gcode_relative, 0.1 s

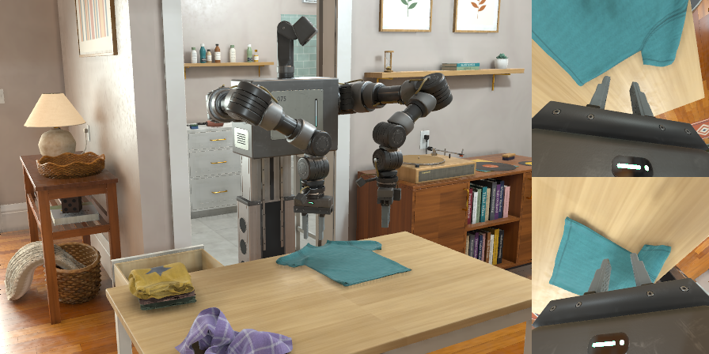R 456 -136 921, 1 0 -100, -70 -71 -1, 36. L 455 142 921, 0 0 -100, -70 71 -1, 36. Base. Camera 1830 -1005 1445, -87 45 -21, 46 89 -1

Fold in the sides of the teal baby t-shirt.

T1 G91 G1 X-8.9 Y-4.1 Z-0.3 A0.4 B0.2 C3.9 S35.7
T2 G91 G1 X-9.0 Y4.3 Z-0.2 A0.0 B-0.1 C-3.9 S35.9
